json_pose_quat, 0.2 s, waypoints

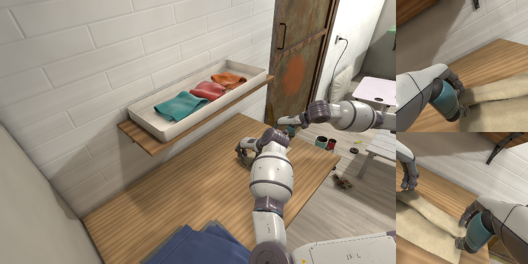R 790 4 49, 8 12 -99, 99 12 9, 36, tips 21 30 153, 30 87 155, 5 86 154. L 787 228 51, 11 -8 -99, -96 -25 -9, 36, tips 21 -30 153, 30 -86 155, 6 -86 154. Base. Camera 216 791 844, 70 -36 -61, -53 -84 -11
{"right": {"position": [0.790, 0.004, 0.049], "rotation": [0.012, -0.658, -0.750, -0.072], "gripper": 0.036, "thumb": [0.021, 0.030, 0.153], "index": [0.030, 0.087, 0.155], "middle": [0.005, 0.086, 0.154]}, "left": {"position": [0.787, 0.228, 0.051], "rotation": [0.003, -0.789, 0.611, -0.067], "gripper": 0.036, "thumb": [0.021, -0.030, 0.153], "index": [0.030, -0.086, 0.155], "middle": [0.006, -0.086, 0.154]}, "base": [0.000, 0.000, 0.000]}

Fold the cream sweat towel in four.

{"right": {"position": [0.788, 0.003, 0.059], "gripper": 0.038, "thumb": [0.021, 0.029, 0.153], "middle": [0.006, 0.087, 0.154]}, "left": {"position": [0.785, 0.228, 0.062], "gripper": 0.038, "thumb": [0.021, -0.029, 0.153], "middle": [0.006, -0.087, 0.154]}}
